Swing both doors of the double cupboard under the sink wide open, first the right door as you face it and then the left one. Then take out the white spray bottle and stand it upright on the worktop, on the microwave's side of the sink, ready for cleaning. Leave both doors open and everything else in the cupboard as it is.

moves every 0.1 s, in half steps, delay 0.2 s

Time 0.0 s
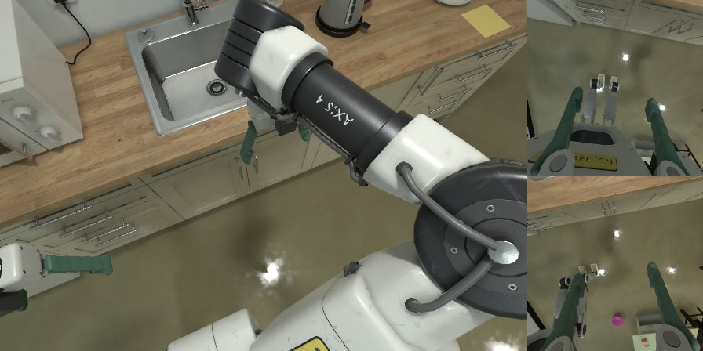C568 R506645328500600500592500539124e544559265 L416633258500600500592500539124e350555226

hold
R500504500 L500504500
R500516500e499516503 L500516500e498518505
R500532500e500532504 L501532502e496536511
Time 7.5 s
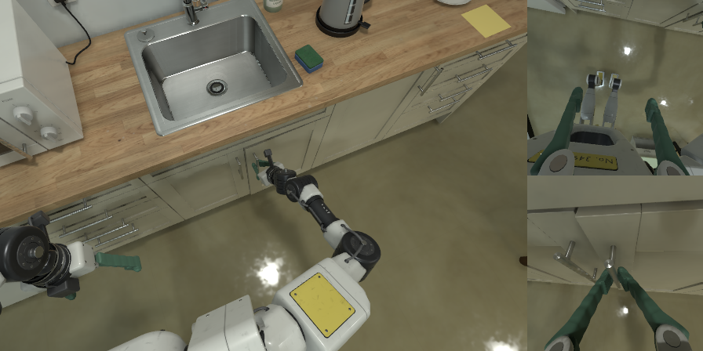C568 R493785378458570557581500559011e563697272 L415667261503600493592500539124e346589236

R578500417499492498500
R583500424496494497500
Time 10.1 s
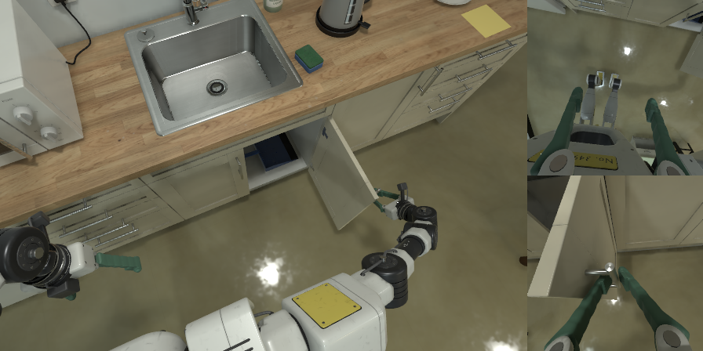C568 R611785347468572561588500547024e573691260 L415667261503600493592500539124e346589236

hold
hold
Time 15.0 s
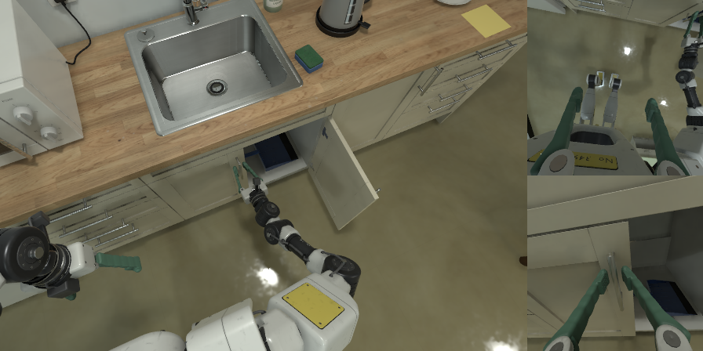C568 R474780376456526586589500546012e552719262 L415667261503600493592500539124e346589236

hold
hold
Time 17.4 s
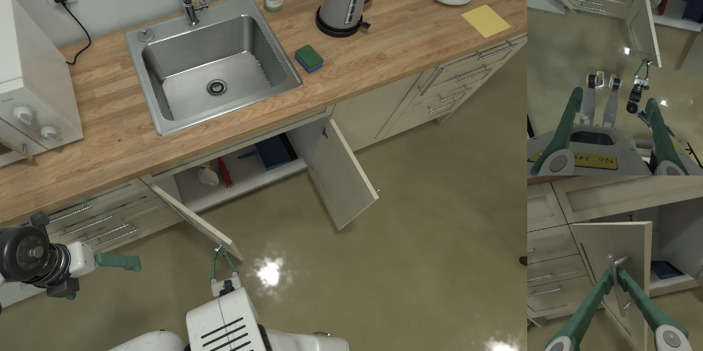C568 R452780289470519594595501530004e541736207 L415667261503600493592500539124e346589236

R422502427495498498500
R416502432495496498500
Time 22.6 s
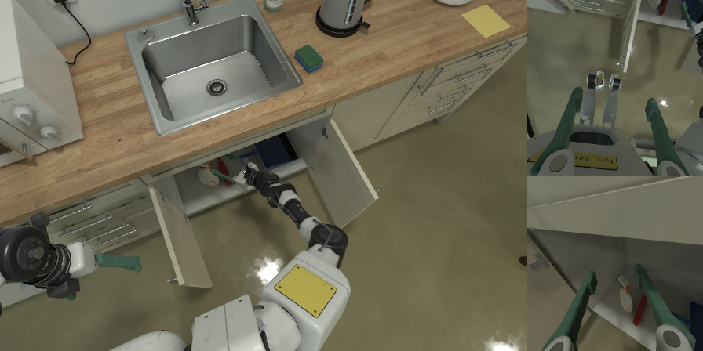C568 R453779382420533550553500585075e542711284 L415667261503600493592500539124e346589236

hold
R501500502
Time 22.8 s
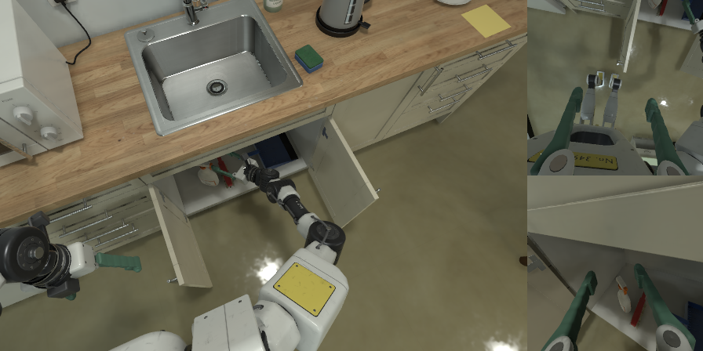C568 R453779384420534550553500584075e541710285 L415667261503600493592500539124e346589236

hold
hold
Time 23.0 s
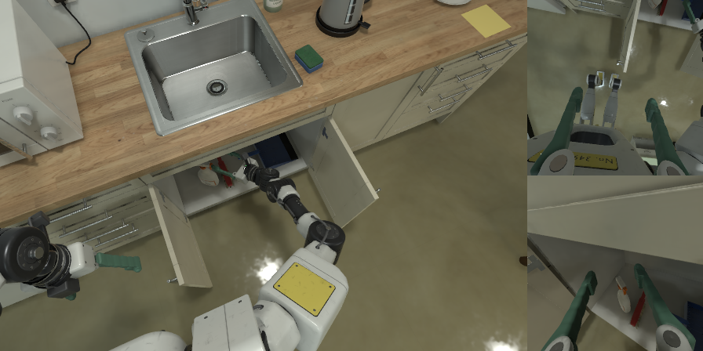C568 R453779384421534550554500584075e541710285 L415667261503600493592500539124e346589236

R499508498e498512496 L500508500e497508504
R499522498e496530493 L500520500499500498500e495522507
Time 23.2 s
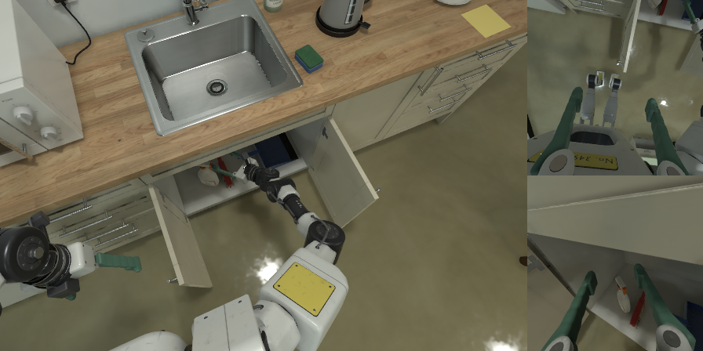C568 R453779384421534551554500584075e541710285 L415667261503600493592500539124e346589236

R499536498e498546492 L499536503e492538511
R500546500e498556492 L497550508497500499500e493550517
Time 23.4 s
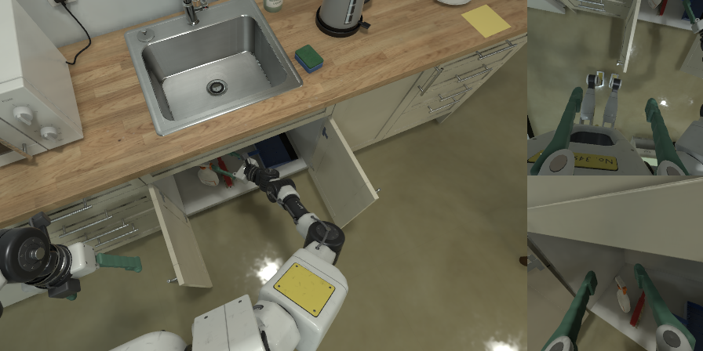C568 R453781384421534551554500584075e541713284 L415669260504600493592499539124e345592237

R500554500e495560494 L496562511495500498500e491560522
R502552499e496558495 L496562511495500498500e489560523
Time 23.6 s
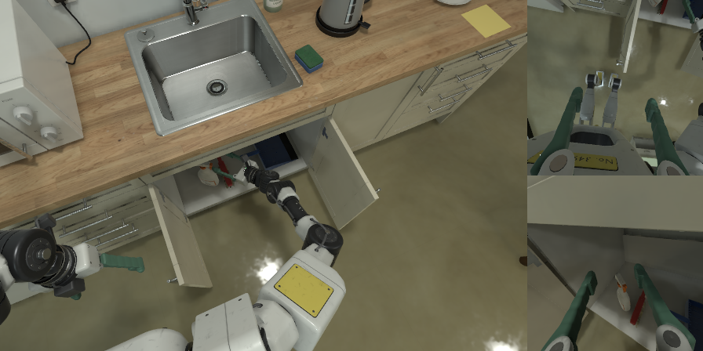C568 R453786384421534550554500584075e541719283 L415675261504600492592499539124e344597239

R500546500e498552496 L495556509496500497500e492556520
R500540500500500500500e502548499 L497552508496500497500e491552518
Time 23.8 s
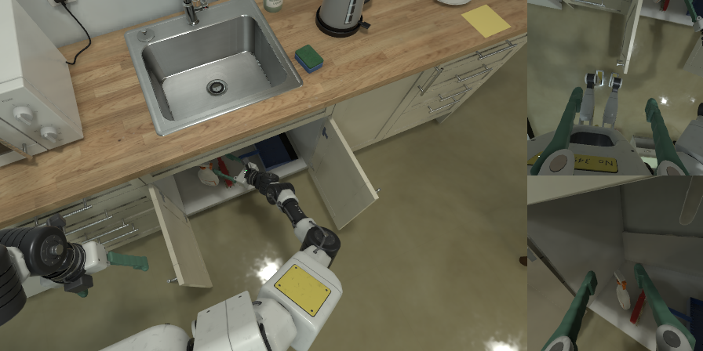C568 R453793383421534550554500584075e540726282 L414682262505599490592499539124e343604242

R500542500e502548499 L497552508496500497500e494554519
R500542500e502550499 L495554509496500500500e494556519
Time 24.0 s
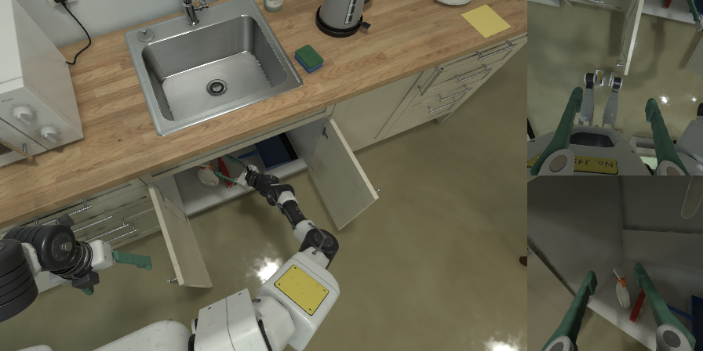C568 R453797384421534550554500584075e540731282 L414688263506599488592499539124e342610244

R498540501e504548498 L495552509496500500500e494554519
R500538500e504548498 L495550509496500497500e493554517
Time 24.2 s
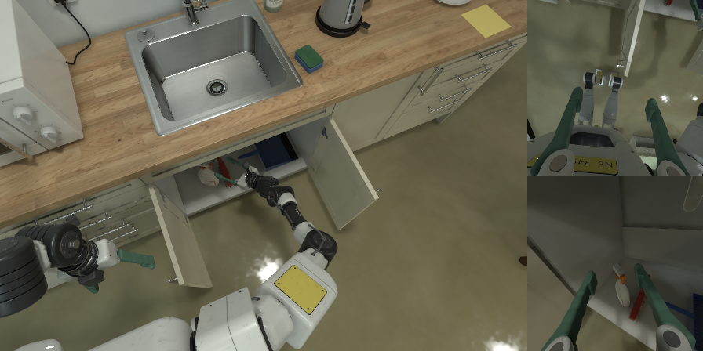C568 R453802384421534550554500584075e541736282 L413694264506599487592499539124e341616246

R500536500e504548498 L497550508496500497500e491554518
R501536502e504548498 L495552509e494554519
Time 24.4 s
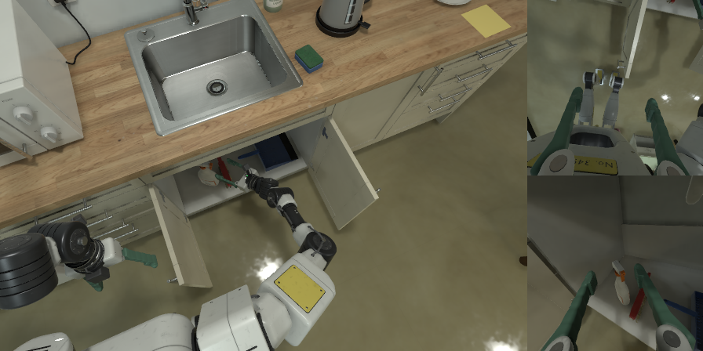C568 R453806384421534550554500584075e541741282 L413699265507599485592499539124e340621248

R501538502e504548498 L496554511497500499500e494556519
R500540500e504550498 L496554511495500498500e492556520
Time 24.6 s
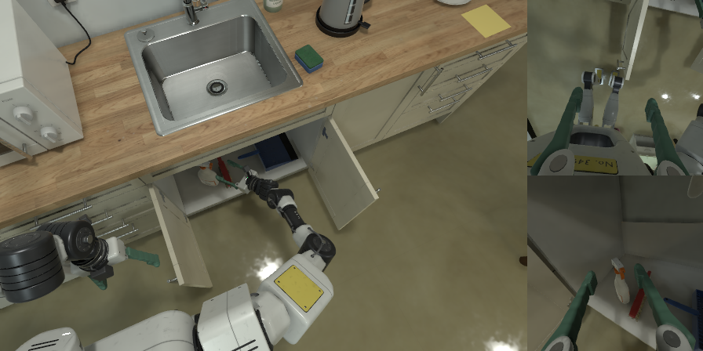C568 R453810384421534550554500584075e541747282 L412705266508598484592499539124e339627250

R498536501e503550496 L496554511e494556519
R498530501e505550496 L497548508497500499500e493552517
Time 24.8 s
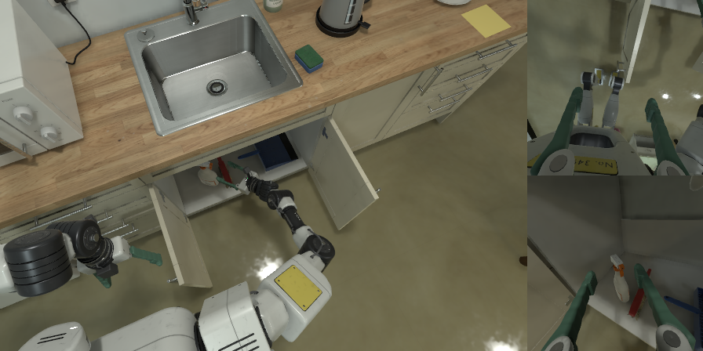C568 R453815384421534550554500584075e542752281 L412711267508598482592499539124e339634252

R500524500e509546496 L498536505497500499500e495544512
Re505532496 L497520504e496526506
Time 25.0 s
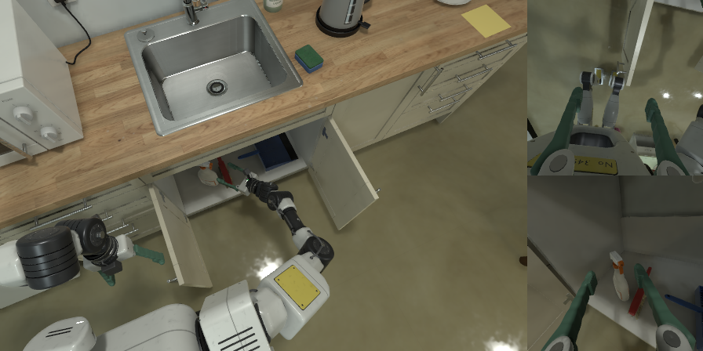C568 R453818384421534550554500584075e542757281 L412716268509598481592499539124e338639254

hold
hold
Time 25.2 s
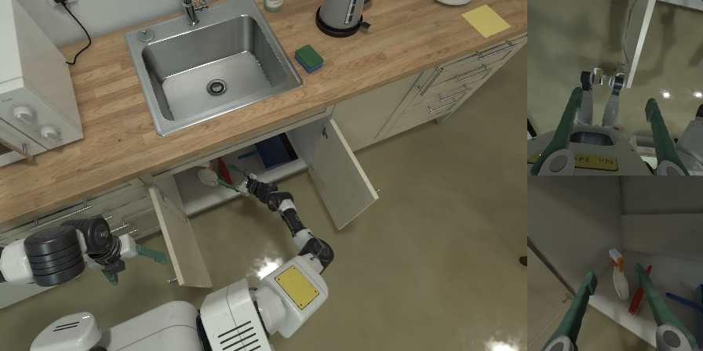C568 R453820384421534550554500584075e543761280 L411719269509598481592499539124e337643255

hold
R500504500
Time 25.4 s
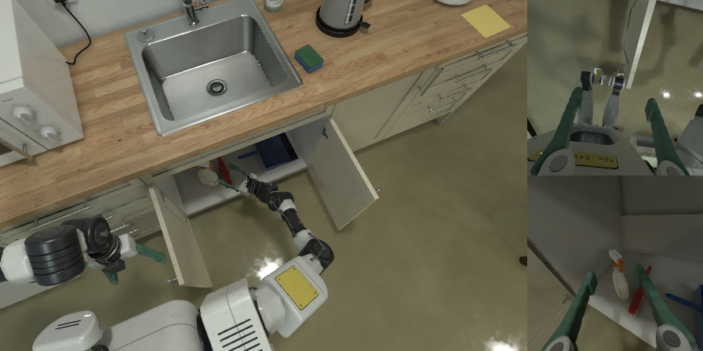C568 R453819384421534550554500584075e543761280 L411718269509598481592499539124e337643255

hold
R492504506500500500491
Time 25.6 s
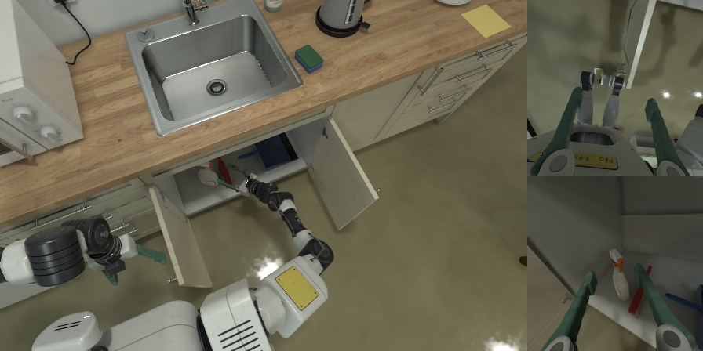C568 R453819384421534550554500584075e543761280 L411719269509598481592499539124e337643255

R475512517
R455522531
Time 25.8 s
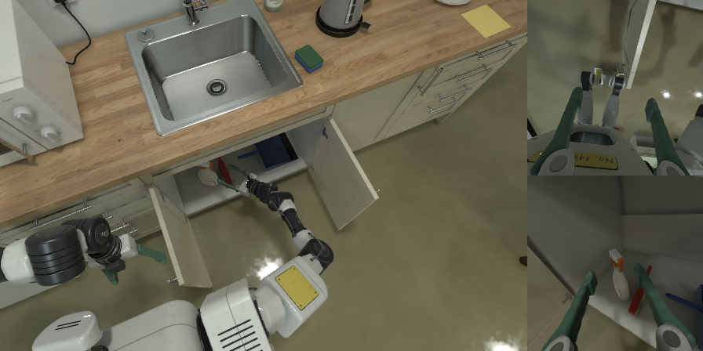C568 R452819384421534550554500584075e542762281 L411719269509598481592499539124e337643255

R442528540500498500500
R434530543
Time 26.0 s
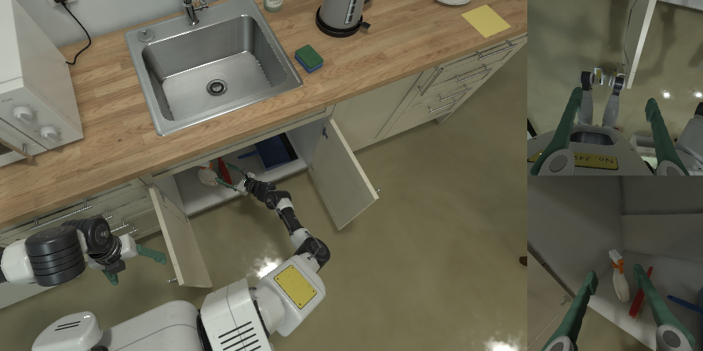C568 R448822387420534550553500585066e537764284 L411719269509598481592499539124e338643255

R433532544
R431532545
